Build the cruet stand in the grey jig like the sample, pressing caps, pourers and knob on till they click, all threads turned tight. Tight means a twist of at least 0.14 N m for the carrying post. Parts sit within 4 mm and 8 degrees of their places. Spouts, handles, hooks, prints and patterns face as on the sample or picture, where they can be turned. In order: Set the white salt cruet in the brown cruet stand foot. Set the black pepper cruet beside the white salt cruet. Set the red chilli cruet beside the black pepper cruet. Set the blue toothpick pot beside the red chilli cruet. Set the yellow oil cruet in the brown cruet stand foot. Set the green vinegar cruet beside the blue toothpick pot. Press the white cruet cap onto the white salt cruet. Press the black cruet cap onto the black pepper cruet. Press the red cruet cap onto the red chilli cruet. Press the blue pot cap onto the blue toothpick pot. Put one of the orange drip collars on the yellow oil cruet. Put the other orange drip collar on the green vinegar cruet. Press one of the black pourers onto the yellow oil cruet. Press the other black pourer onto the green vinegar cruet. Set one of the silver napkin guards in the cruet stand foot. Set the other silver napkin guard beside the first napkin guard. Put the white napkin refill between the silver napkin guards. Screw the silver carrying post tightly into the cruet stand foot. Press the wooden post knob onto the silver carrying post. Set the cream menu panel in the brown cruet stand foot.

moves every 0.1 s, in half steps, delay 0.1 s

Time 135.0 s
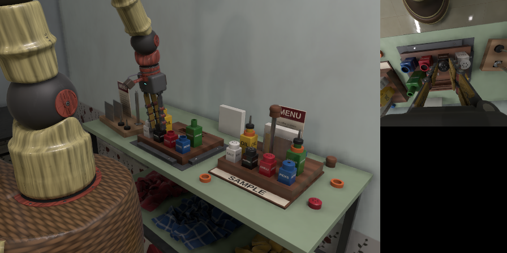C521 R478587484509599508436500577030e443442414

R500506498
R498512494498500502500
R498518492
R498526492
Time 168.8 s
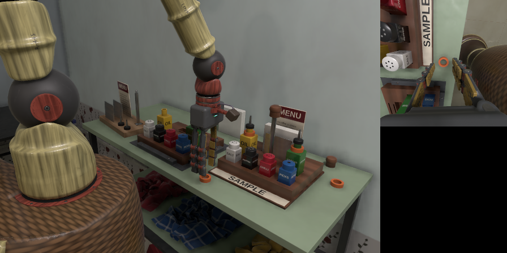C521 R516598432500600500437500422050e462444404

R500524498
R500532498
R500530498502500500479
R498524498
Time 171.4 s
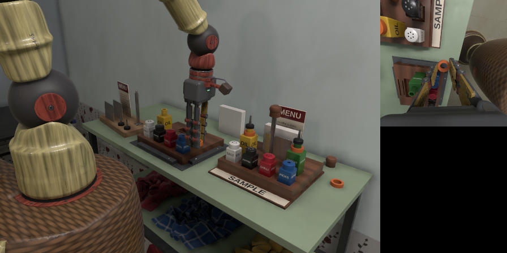C521 R508580449496600502444500417032e451438403

R457452593506492506500
R455458594506492506500
R453462596506492506500
R453468596506492506500
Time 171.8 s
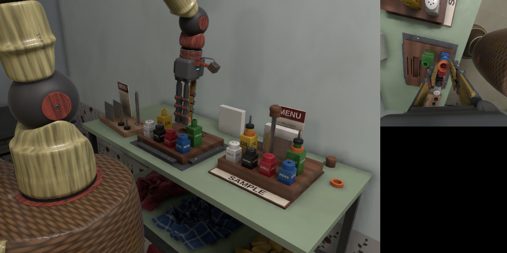C521 R500572466492600504449499414032e449437406

R453474598506492508500
R453482600506490508500
R453490598506490506500
R457502587506492504500
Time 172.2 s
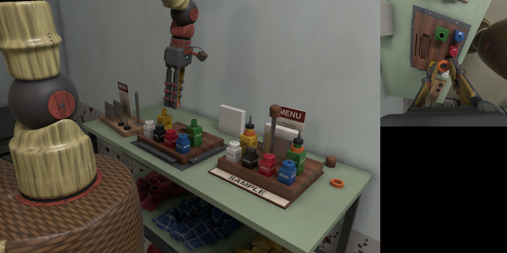C521 R490567487487599506455499411032e449438414

R464512569506494504500
R479518541
R491516520504498502500
R496510504
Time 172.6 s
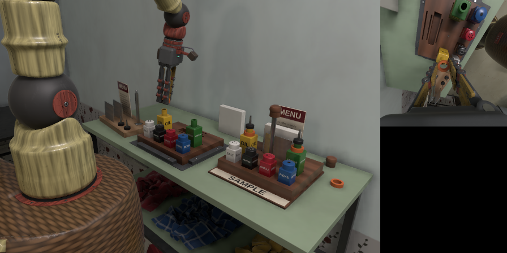C521 R483569503485599507459500409032e451441423

hold
hold
hold
hold
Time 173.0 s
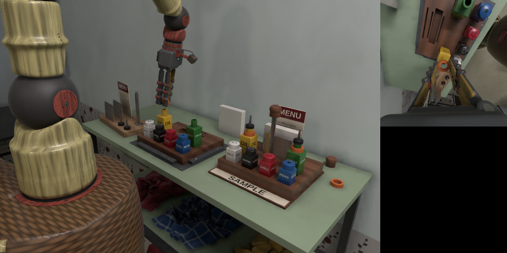C521 R482571504484598508459501409032e451442423

R502498498
hold
hold
hold
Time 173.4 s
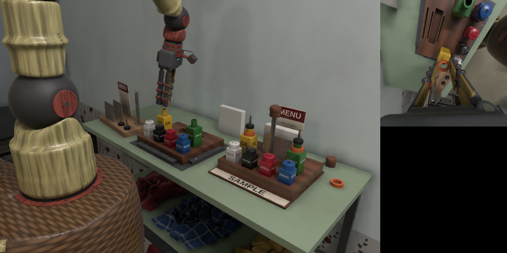C521 R483571504484598508459501409032e452442424

R500510498
R502522498500500502500
R502524498
R502516498
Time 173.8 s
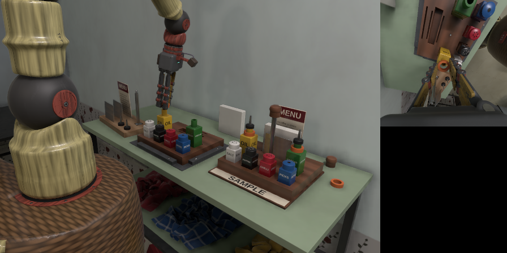C521 R483574504483598508459500409032e452443425

R498506498
R494500498
R494500498500500498500
R498504498500500496500
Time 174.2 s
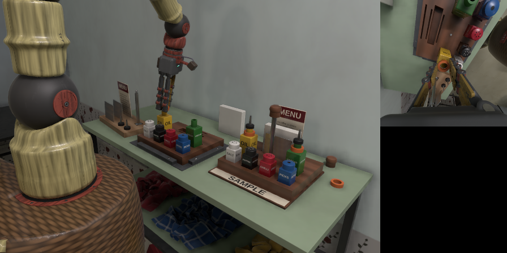C521 R482576504483598508459500409032e453444426

hold
hold
R502498496
hold
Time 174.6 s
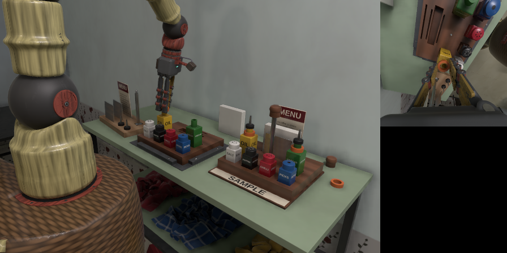C521 R482577504485599508459501409032e453444427

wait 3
R502496496
hold
R500496496
hold
